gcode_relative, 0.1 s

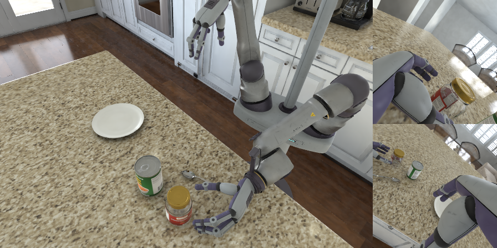R 396 -242 298, 0 0 -100, 98 -21 0, 106, tips 16 -12 136, 28 115 137, 5 116 138, -11 30 88. L 762 -17 66, 53 -81 -25, -84 -55 0, 90, tips 17 3 137, 27 -104 138, 5 -104 138, -17 -104 134. Camera 1035 133 666, -58 -42 -70, -59 81 1

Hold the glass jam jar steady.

T2 G91 G1 X6.4 Y-9.8 Z-3.8 A0.0 B0.0 C0.0 S88.8
T2 M100 (thumb) 0.2 -2.9 0.6
T2 M100 (index) -0.3 1.7 0.3
T2 M100 (ring) -0.1 2.1 0.0
